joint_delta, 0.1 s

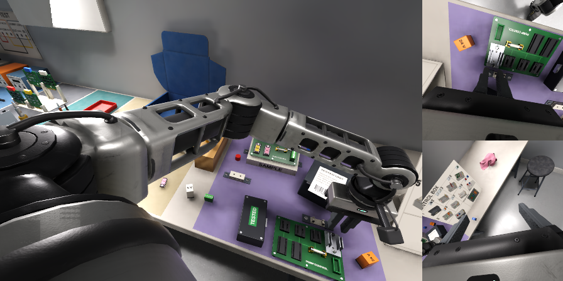R joints 16 104 26 121 -90 92 54, 377 -404 1278, 62 -25 -74, -37 -93 0, 110. L joints 78 13 -97 74 -99 78 -89, 482 26 880, 0 0 -100, -47 89 0, 18. Torso joints 461. Base. Head 48 40. Camera 97 63 1344, 51 57 -64, 75 -67 0

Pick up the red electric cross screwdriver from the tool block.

R499501501500501499501500 L544544524563519537572500 B500500500
